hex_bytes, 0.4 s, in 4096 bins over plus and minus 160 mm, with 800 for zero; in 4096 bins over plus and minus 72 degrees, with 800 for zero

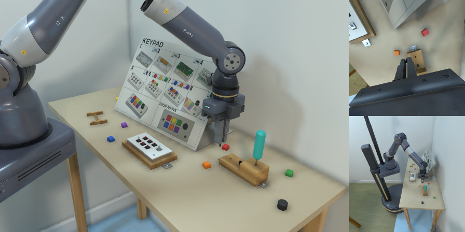R 132 423 753, -1 100 0, 81 0 59, 6. Camera 1308, 1 43 90, 100 -1 0

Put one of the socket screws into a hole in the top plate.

B0443D75C7FF7F555AF76
